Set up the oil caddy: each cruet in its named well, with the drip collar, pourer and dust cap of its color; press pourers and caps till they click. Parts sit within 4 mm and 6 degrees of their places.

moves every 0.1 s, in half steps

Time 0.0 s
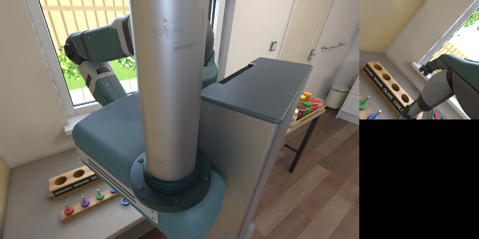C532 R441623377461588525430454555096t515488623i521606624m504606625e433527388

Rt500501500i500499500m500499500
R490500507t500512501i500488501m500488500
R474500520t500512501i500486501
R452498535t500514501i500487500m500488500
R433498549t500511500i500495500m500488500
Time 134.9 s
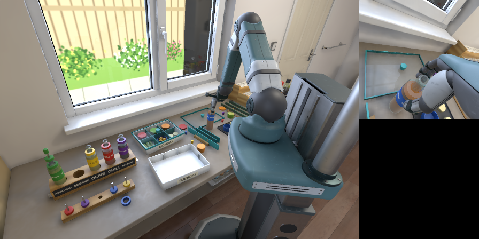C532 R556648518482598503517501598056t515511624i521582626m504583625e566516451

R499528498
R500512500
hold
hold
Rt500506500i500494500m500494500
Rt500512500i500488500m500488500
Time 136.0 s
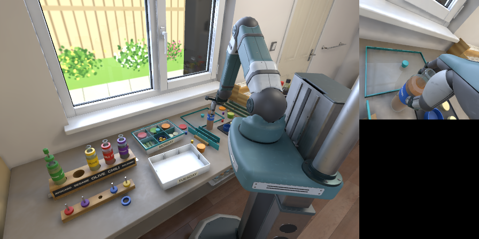C532 R555651517482598503518500598040t515520624i521575625m504575625e566519453

R500486500t502523494i499483496m500492498
R500470500t502522495i499482496m500492498
R494446496
R487424491500496500500
R466406481500492500500
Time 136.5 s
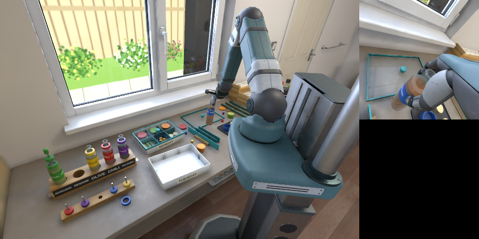C532 R553638516482598503516500599038t515520624i521574625m504573625e566511447

R445398469500488500500
R424406459500482500500
R409420451500478500500
R397436446500476500500
R389446443498474501500
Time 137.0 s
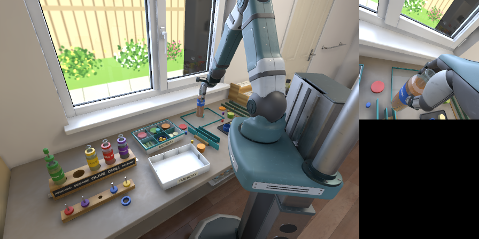C532 R532617503482598500497499600038t515520624i521574625m504573625e560495427

R386456441498472501500
R383462440498472501500
R379468437498470501500
R379472437500470500500
R379478435501470502500
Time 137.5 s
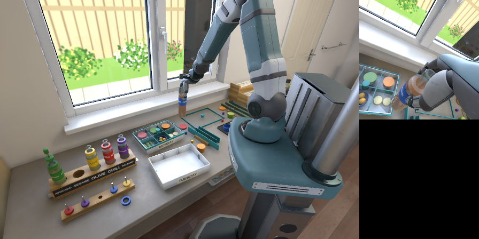C532 R503608486483598495471500596038t515520624i521574625m504573625e553489415

R377480436501470502500
R376482434498470501500
R375484432498470501500
R377484432500470500500
R379484433500470500500
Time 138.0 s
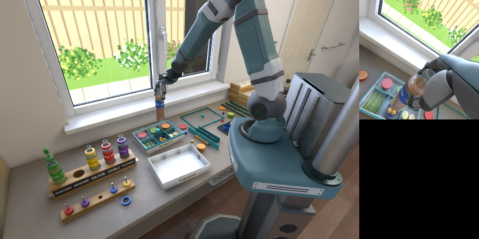C532 R472603469485598490446500584038t515520624i521574625m504573625e544489409

R379484431500472500500
R379486431500472500500
R379486428501474502500
R381484427501476502500
R383484426500476500500
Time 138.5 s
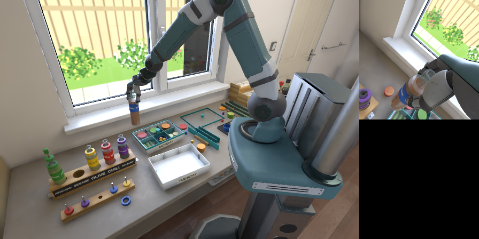C532 R442599450488598487427500568038t515520624i521574625m504573625e533493405

R385484425500476500500
R386486423501478502500
R387484420501478502500
R390484418500480500500
R393484415500480500500
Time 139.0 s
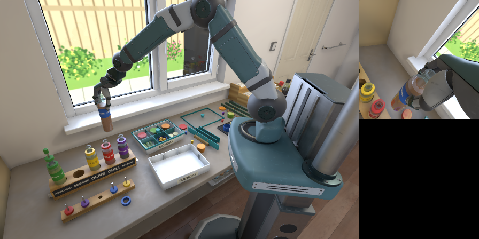C532 R413595429492599485415501552038t515520624i521574625m504573625e519501401

R399486409501480502500
R404488405501480502500
R408496405499482503500
R412514408499484503500
R428552422501486502500
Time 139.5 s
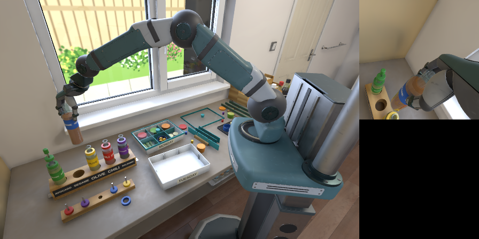C532 R390596404494599484407500537038t515520624i521574625m504573625e505513393

R447590443500490500500
R471614469
R490620489499498503500
R499606498
R502584499
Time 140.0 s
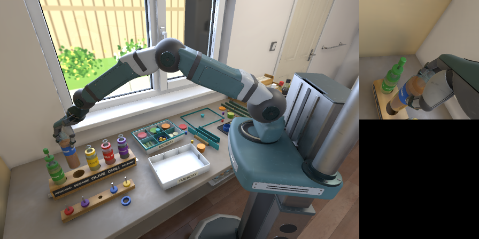C532 R384625398495599484406500533038t515520624i521574625m504573625e494531391

R502556499
R503532501
R501512502
hold
hold
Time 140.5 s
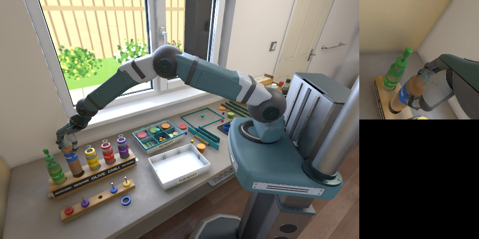C532 R384631398494599484406500533038t515520624i521574625m504573625e492536391

R500498500500500500500t503523494m501493498
hold
R503504501
R504510500
R504512498
R502512499
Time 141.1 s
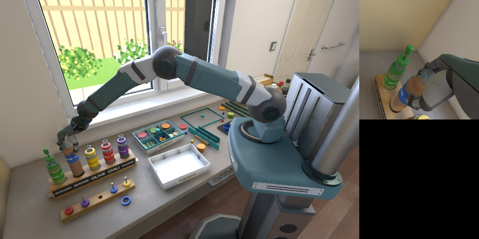C532 R385633398494599484406500533038t515520624i521574625m504573625e491536391

R500516500
R500522500
R500534500
R500542500
R503544501
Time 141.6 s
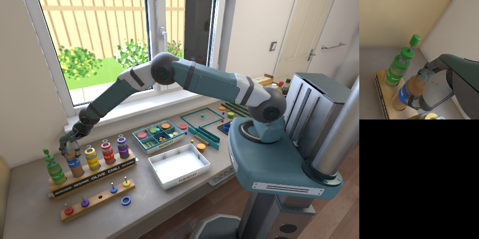C532 R385642398495599484406500533038t515520624i521574625m504573625e490542392

R501540502
R500530500
R500520500
R500508500
hold
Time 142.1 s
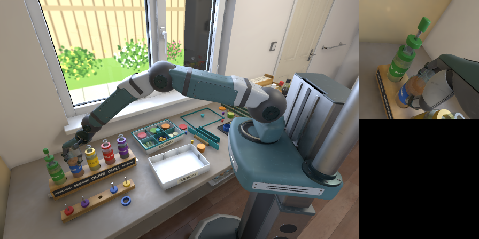C532 R385649398494599484406500533038t515520624i521574625m504573625e488547392

hold
Rt502518497i499488498m500495499
Rt501506499i500496499m500498499
R500496500t500499500i500501500m500501500
R500492500t500497500i500503500m500503500
R502476499t500496500i500505500m500505500
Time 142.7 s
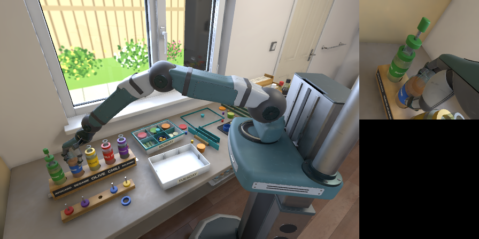C532 R385649398494599484406500533043t515517624i521576625m504575625e488547392

R502458499t500492500i500508500m500509500
R502436499t500494500i500506500m500507500
R506422499i500502500m500503500
R528416488
R553428476500498500500
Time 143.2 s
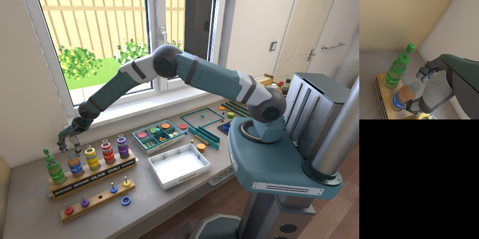C532 R387631397494599484406500533057t515511624i521583625m504583625e493532391

R578472464502494499500
R593518454504490498500
R597544452507484496500
R595552453509480496500
R595556453512476496500
